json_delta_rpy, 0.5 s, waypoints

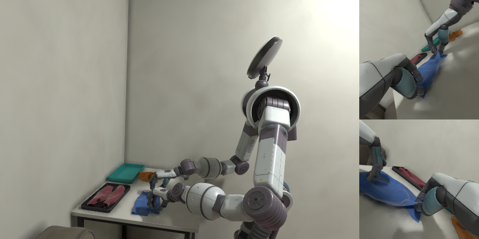R 621 1 41, 42 10 -90, 87 22 43, 0, tips 20 49 152, 28 65 155, 6 64 154. L 567 180 29, 35 -21 -91, -80 44 -41, 16, tips 22 -40 153, 30 -76 155, 6 -76 154. Base. Camera 266 1400 704, 16 -98 -14, -98 -17 6

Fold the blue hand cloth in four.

{"right": {"position": {"x": -2.2, "y": -0.9, "z": -14.0}, "rotation": {"roll": -0.3, "pitch": -0.3, "yaw": -0.4}, "thumb": {"thumb_x": 4.6, "thumb_y": 20.5, "thumb_z": -8.2}, "index": {"index_x": 1.0, "index_y": -15.9, "index_z": -6.5}, "middle": {"middle_x": 0.5, "middle_y": -6.9, "middle_z": -3.3}}, "left": {"position": {"x": 4.0, "y": 5.9, "z": -1.9}, "grip": 0.17, "thumb": {"thumb_x": -2.0, "thumb_y": 4.2, "thumb_z": 0.0}, "index": {"index_x": 0.0, "index_y": 0.3, "index_z": 0.1}, "middle": {"middle_x": -0.1, "middle_y": 0.6, "middle_z": 0.0}}, "base": {"forward": 0.0, "left": 0.1, "turn_left": 0.0}}
